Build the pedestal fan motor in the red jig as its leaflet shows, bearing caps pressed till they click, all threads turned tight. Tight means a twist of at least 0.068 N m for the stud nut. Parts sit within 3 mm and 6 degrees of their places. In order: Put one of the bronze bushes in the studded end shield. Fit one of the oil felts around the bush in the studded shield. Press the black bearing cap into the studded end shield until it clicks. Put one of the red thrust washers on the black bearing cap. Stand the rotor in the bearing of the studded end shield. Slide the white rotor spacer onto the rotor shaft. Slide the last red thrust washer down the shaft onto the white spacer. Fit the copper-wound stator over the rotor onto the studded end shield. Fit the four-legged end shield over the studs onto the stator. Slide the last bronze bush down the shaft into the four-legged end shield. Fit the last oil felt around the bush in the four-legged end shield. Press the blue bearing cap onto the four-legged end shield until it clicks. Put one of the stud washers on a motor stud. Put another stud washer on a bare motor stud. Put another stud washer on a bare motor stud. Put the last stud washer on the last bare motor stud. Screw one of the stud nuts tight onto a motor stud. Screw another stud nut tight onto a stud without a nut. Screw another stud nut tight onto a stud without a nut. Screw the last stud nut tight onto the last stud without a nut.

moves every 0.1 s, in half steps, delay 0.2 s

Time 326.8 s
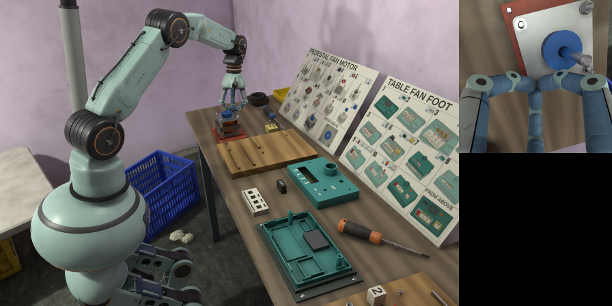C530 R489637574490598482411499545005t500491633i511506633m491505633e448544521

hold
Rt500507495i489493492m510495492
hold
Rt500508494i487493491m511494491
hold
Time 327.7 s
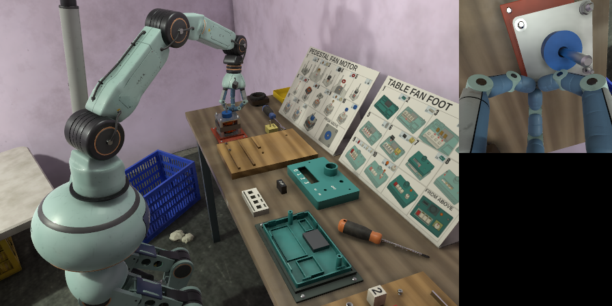C530 R489637574490598482411499545004t500491632i510506633m491505633e448544521

R500500500498506500500t500511492i484490487m515492487
R500500500498512498500
R500500500498516496500t500512491i483489486m516492486
R500500500498524494500t500512490i482489485m517492485
R500500500496530494500
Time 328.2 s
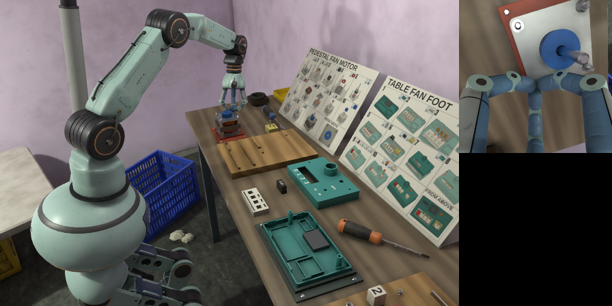C530 R489637574489598482414500551004t500491633i510506633m491505633e448545521

R500500500496534494500t500513489i481488483m518491484
R500500500496538492500
R500500500496542492500t500514488i480488482m519490483
R500502500494544492500t500515487i479488481m520490482
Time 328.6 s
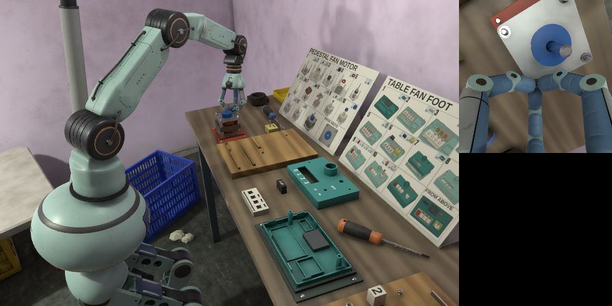C530 R489637574489598482428505569004t500491633i510506633m491504633e448544521

R500502500494544492500
R500502500494546490500
R500502500494546490500
R500502502496546492500
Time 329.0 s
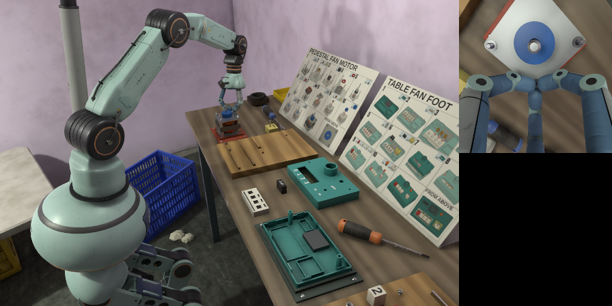C530 R489637574489598481460513591004t500491633i510506633m491504632e448544520

R500502502496546492500
R500502502494544490500
R500502502494534492500
R500502502498516498500
